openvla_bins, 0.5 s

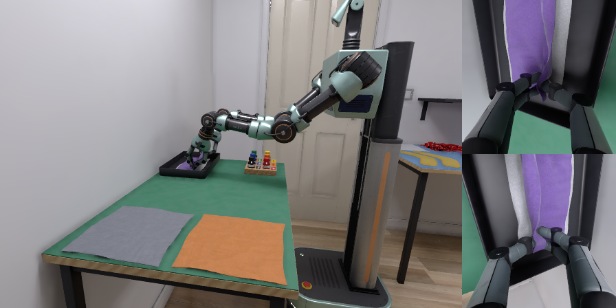R -144 0 1369, -45 88 15, -89 -46 5, 0, tips 0 -6 142, 12 7 144, -12 7 145. L -178 46 1185, -39 82 42, 89 45 -6, 0, tips 0 11 143, 12 -2 146, -12 -3 144. Base. Camera 386, 2 -97 -24

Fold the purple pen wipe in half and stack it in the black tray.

130 132 129 128 129 125 0 128 128 128 128 128 128 128 128 128 130 133 129 128 129 125 0 128 128 128 128 128 128 128 128 128 128 128 128
